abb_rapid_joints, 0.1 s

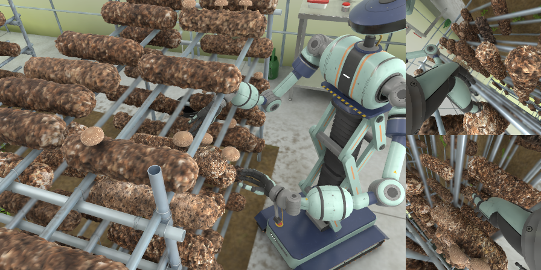R joints 33 12 -7 101 26 -67 154, 719 -189 1134, 84 51 15, 29 -19 -94, 0, tips 56 103 75, 21 108 123, 4 100 125, -13 94 121. L joints 43 36 -49 76 -47 48 -19, 653 88 1020, 74 -66 12, 57 72 40, 52, tips 15 -14 124, 21 -80 126, 4 -81 125, -12 -81 122. Torso joints 493. Camera 1103 816 2036, -28 -69 -67, -90 43 -6
T_ROB_R: MoveAbsJ [33.1,12.4,-6.9,100.6,26.1,-67.2,153.8], vmax, fine, tool0;
T_ROB_R: g_MoveTo 0.0;
T_ROB_R: Set_thumb [55.6,103.2,75.3];
T_ROB_R: Set_index [21.4,108.5,123.2];
T_ROB_R: Set_middle [4.0,100.2,125.4];
T_ROB_R: Set_ring [-12.9,93.7,121.5];
T_ROB_L: MoveAbsJ [43.4,35.6,-49.4,76.2,-47.0,47.9,-18.6], vmax, fine, tool0;
T_ROB_L: g_MoveTo 51.7;
T_ROB_L: Set_thumb [15.0,-13.7,124.4];
T_ROB_L: Set_index [21.0,-80.1,125.5];
T_ROB_L: Set_middle [3.9,-80.6,125.4];
T_ROB_L: Set_ring [-12.4,-81.1,121.6];
Set_torso [493.1];

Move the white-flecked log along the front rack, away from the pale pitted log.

T_ROB_R: MoveAbsJ [33.0,12.4,-7.0,100.8,25.8,-67.2,153.9], vmax, fine, tool0;
T_ROB_R: Set_index [21.6,108.3,122.6];
T_ROB_R: Set_middle [3.9,100.8,125.6];
T_ROB_R: Set_ring [-13.0,93.5,121.4];
T_ROB_L: MoveAbsJ [44.1,34.7,-50.2,75.2,-46.2,46.5,-14.3], vmax, fine, tool0;
T_ROB_L: g_MoveTo 52.0;
T_ROB_L: Set_index [20.9,-80.0,125.6];
T_ROB_L: Set_middle [4.1,-80.5,125.3];
T_ROB_L: Set_ring [-12.4,-81.0,121.6];
